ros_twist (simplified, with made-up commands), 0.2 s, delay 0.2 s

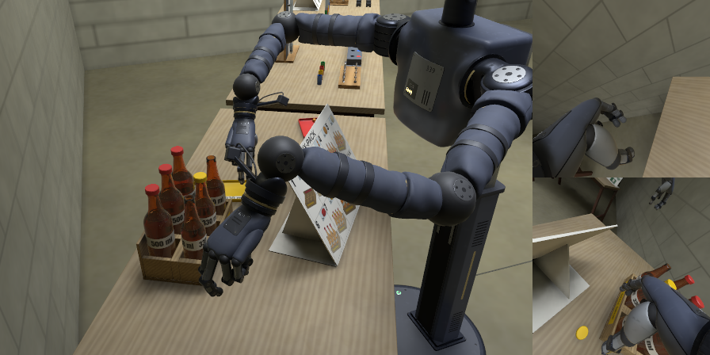R 534 -143 191, 0 0 -100, 45 89 0, 92, tips 15 -7 124, 24 100 126, 6 100 125, -10 40 66, -21 40 59. L 726 362 313, 0 0 -100, -93 -37 0, 44, tips 15 -17 125, 24 -76 126, 7 -77 125, -10 -40 66, -21 -39 59. Base. Camera 862 958 903, -27 -79 -54, -94 34 -2

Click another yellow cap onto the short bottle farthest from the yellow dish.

right_twist: {linear: {x: -0.032, y: -0.029, z: -0.229}, angular: {x: 0.02, y: 0.00, z: 0.81}}
right_gripper: {position: 0.092}
right_thumb: {thumb_x: 0.000, thumb_y: 0.000, thumb_z: 0.000}
right_index: {index_x: 0.000, index_y: 0.000, index_z: 0.000}
right_middle: {middle_x: 0.000, middle_y: 0.000, middle_z: 0.000}
right_ring: {ring_x: 0.000, ring_y: 0.000, ring_z: 0.000}
right_little: {little_x: 0.000, little_y: 0.000, little_z: 0.000}
left_twist: {linear: {x: 0.000, y: 0.000, z: 0.000}, angular: {x: 0.00, y: 0.00, z: 0.00}}
left_gripper: {position: 0.044}
left_thumb: {thumb_x: 0.000, thumb_y: 0.000, thumb_z: 0.000}
left_index: {index_x: 0.000, index_y: 0.000, index_z: 0.000}
left_middle: {middle_x: 0.000, middle_y: 0.000, middle_z: 0.000}
left_ring: {ring_x: 0.000, ring_y: 0.000, ring_z: 0.000}
left_little: {little_x: 0.000, little_y: 0.000, little_z: 0.000}
cmd_vel: {linear: {x: 0.000, y: 0.000}, angular: {z: 0.00}}
